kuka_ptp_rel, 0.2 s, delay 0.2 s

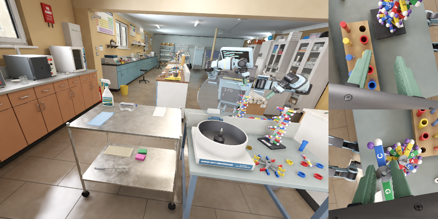R joints 148 6 -83 89 -51 81 -33, 378 108 364, -19 34 -92, 87 50 0, 23. L joints 135 76 -82 113 -56 88 -44, 425 306 292, 2 -50 -87, -100 -6 1, 36. Torso joints 346. Base. Camera 1896 136 618, -79 -47 -40, -54 84 6

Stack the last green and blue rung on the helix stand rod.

R: PTP_REL {A1 -0.55, A2 -2.19, A3 -0.30, A4 -4.26, A5 -0.50, A6 1.02, A7 -1.97}
R: GRIP(0.2)
